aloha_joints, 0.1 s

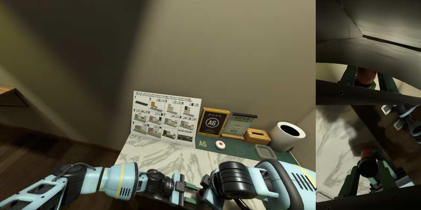R joints 80 49 -91 134 56 -80 -153, 316 -157 85, 7 12 -99, -86 51 0, 37. L joints 63 18 -96 85 -16 20 -124, 319 -149 34, -10 -98 -18, 99 -10 -1, 36. Torso joints 461. Base. Camera 165 10 633, 78 9 -62, 12 -99 0
[1.094, 0.308, -1.679, 1.479, -0.278, 0.345, -2.164, 0.33, 1.399, 0.861, -1.587, 2.343, 0.980, -1.393, -2.666, 0.34, 0.461, 0.000, 0.000, 0.000]

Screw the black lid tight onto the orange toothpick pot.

[1.094, 0.308, -1.679, 1.480, -0.278, 0.345, -2.164, 0.24, 1.394, 0.854, -1.589, 2.334, 0.973, -1.390, -2.665, 0.25, 0.461, 0.000, 0.000, 0.000]
